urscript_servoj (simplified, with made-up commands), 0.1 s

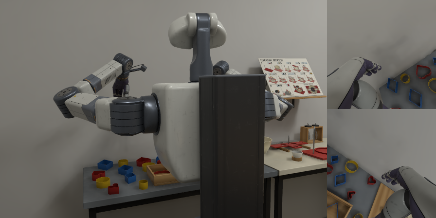R joints 76 55 -44 109 -115 99 -139, 556 -283 1142, 0 0 -100, 100 0 0, 96, tips 15 -12 123, 21 106 124, 4 106 125, -13 107 122, -28 104 102. L joints 93 33 -62 90 62 -98 49, 626 152 1180, 0 0 -100, -100 0 0, 96, tips 15 12 123, 21 -106 124, 4 -106 125, -13 -107 122, -28 -104 102. Torso joints 687. Base. Camera -631 337 1281, 95 -30 -11, -30 -95 -3
right: servoj([1.3244, 0.9529, -0.7677, 1.9032, -2.0131, 1.7290, -2.4286])
right: rq_move(0)
right: set_thumb([0.015, -0.012, 0.123])
right: set_index([0.021, 0.106, 0.124])
right: set_middle([0.004, 0.106, 0.125])
right: set_ring([-0.013, 0.107, 0.122])
right: set_little([-0.028, 0.104, 0.102])
left: servoj([1.6304, 0.5684, -1.0786, 1.5789, 1.0829, -1.7071, 0.8558])
left: rq_move(0)
left: set_thumb([0.015, 0.012, 0.123])
left: set_index([0.021, -0.106, 0.124])
left: set_middle([0.004, -0.106, 0.125])
left: set_ring([-0.013, -0.107, 0.122])
left: set_little([-0.028, -0.104, 0.102])
set_torso([0.687])
set_base([0.000, 0.000, 0.0000])

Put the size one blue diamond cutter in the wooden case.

right: servoj([1.3141, 0.9692, -0.7601, 1.9006, -2.0050, 1.7154, -2.4395])
left: servoj([1.6365, 0.5522, -1.0841, 1.5735, 1.0782, -1.7136, 0.8628])
set_base([0.000, -0.021, -0.0203])
